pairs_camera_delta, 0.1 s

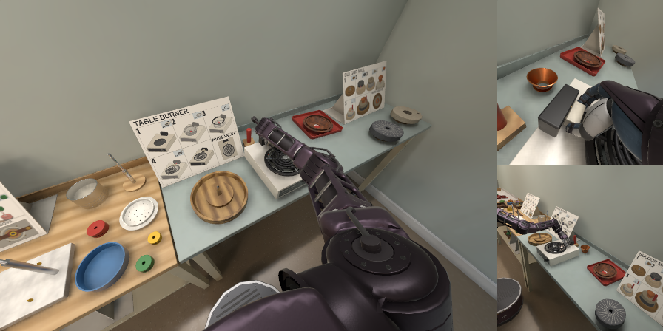R 108 -118 810, -18 38 91, 87 -37 32, 34, tips 14 16 104, 18 62 105, 4 63 106, -27 110 91, -33 99 77. Base. Head -29 49. Camera 634, 0 -66 -75

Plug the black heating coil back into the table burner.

position x=+1 y=+1 z=+0 rotation rx=-0.4 ry=+0.3 rz=+0.2 grip=-14 thumb thumb_x=+1 thumb_y=+10 thumb_z=-2 index index_x=+0 index_y=-6 index_z=-1 middle middle_x=+0 middle_y=-4 middle_z=-1 ring ring_x=-1 ring_y=-1 ring_z=-1 little little_x=+1 little_y=+0 little_z=+0 | base forward=+0 left=+0 turn_left=+0.0 | head pan=+0.1 tilt=+0.0
